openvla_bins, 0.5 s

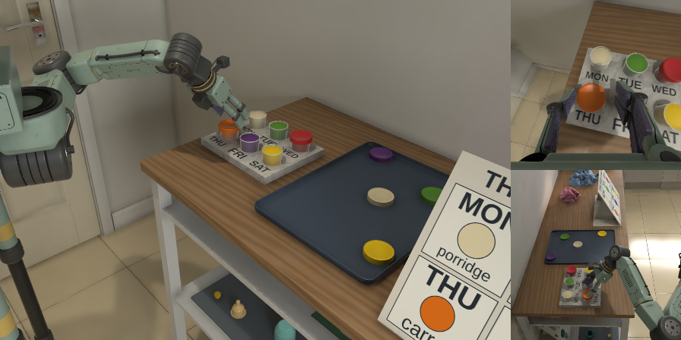R -64 -141 1217, 36 41 84, 80 32 -50, 65. Base. Camera 629, 0 -84 -54

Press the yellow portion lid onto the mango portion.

180 161 61 128 177 158 138 128 128 128
